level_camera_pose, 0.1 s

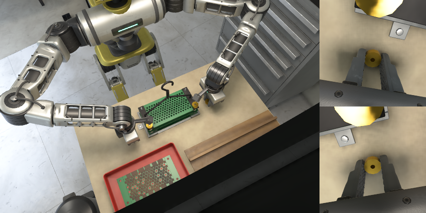R -156 838 267, 0 100 0, 42 0 -91, 25. L 166 838 419, 0 100 0, -42 0 91, 23. Base. Camera 850, -5 90 43, 100 5 0
R461710317500600500542500409025 L541710355500600500458500591023 B500500500

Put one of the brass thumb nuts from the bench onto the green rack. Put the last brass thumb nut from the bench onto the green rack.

R461710317500600500542500409000 L541710355500600500458500591000
